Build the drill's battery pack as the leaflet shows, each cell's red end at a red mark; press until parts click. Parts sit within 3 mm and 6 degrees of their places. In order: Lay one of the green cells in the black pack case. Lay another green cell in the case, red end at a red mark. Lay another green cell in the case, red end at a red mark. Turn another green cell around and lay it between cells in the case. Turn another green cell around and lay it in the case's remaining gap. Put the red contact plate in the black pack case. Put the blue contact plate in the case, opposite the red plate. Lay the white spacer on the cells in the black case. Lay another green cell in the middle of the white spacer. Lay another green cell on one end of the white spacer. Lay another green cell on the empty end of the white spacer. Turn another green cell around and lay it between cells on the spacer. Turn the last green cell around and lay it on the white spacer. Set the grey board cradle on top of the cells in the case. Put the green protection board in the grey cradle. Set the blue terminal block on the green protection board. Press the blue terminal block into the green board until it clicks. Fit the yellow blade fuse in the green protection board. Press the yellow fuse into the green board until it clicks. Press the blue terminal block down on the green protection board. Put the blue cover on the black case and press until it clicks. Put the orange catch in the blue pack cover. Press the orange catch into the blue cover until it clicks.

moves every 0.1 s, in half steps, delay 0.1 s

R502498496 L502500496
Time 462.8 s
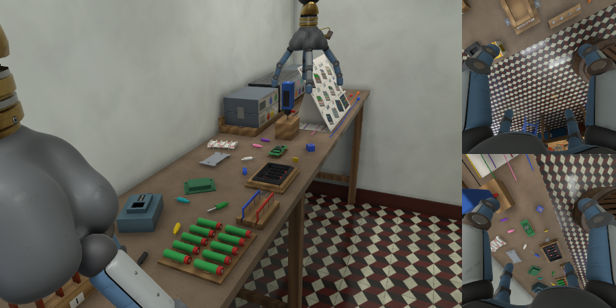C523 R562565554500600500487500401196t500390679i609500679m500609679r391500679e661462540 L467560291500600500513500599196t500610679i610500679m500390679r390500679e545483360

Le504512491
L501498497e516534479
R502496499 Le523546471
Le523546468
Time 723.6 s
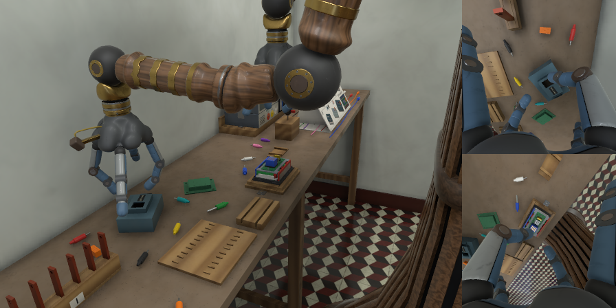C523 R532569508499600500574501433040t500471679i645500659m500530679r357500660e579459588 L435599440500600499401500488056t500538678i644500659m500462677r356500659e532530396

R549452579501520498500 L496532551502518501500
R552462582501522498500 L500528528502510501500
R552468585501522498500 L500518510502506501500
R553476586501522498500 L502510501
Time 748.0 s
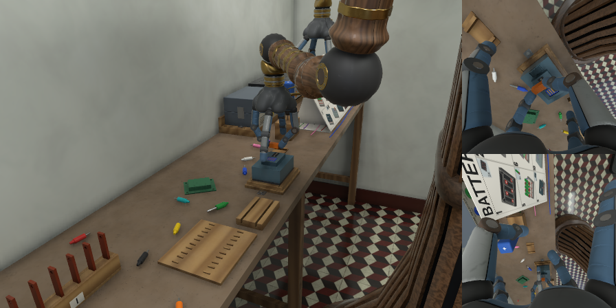C523 R582561595500600500519500402063t500458673i643500660m500541673r355500659e660420593 L529602507499600500593501464025t500523678i616500677m500478677r384500677e551532404

L518510510
L507504504
hold
hold
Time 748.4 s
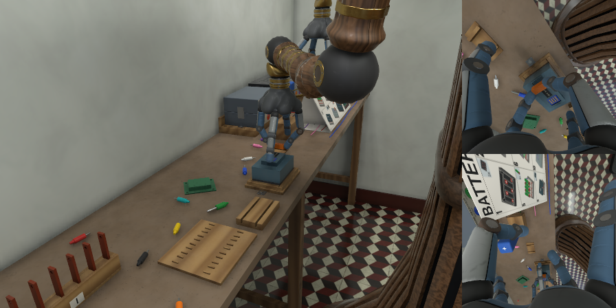C523 R582561595500600500519500402063t500458673i643500660m500541673r355500659e660420593 L533604511500600500594500465025t500523678i616500677m500478677r384500677e550532407

hold
hold
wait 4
L500506497504500498500
L500512497507498498500
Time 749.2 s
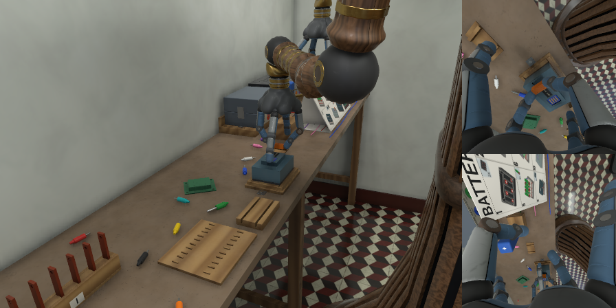C523 R582561595500600500519500402063t500458673i643500660m500541673r355500659e660420593 L533604511500600500593500465025t500523678i616500677m500478677r384500677e550532407

L501516496505498497500
L501516496
L500512497
L501506498
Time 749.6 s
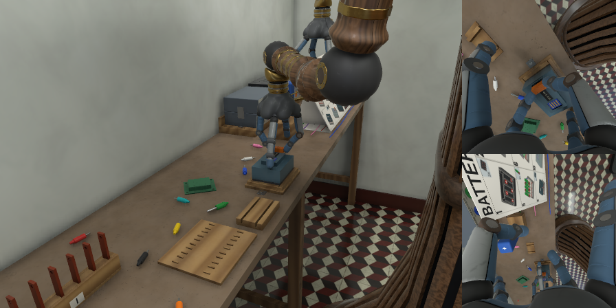C523 R582561595500600500519500402063t500458673i643500660m500541673r355500659e660420593 L533607510502600503594499465025t500523678i616500677m500478677r384500677e551532405

L500504497
hold
hold
hold
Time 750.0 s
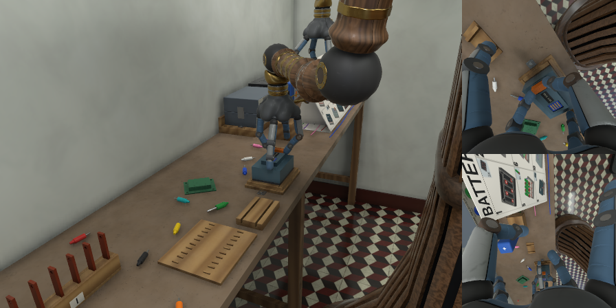C523 R582561595500600500519500402063t500458673i643500660m500541673r355500659e660420593 L533608511502600504594499465025t500523678i616500677m501478677r384500677e551532405

Lt500495497m500507497
Lt500501500m499500500
Lm500499500
Lt500501500m500498500
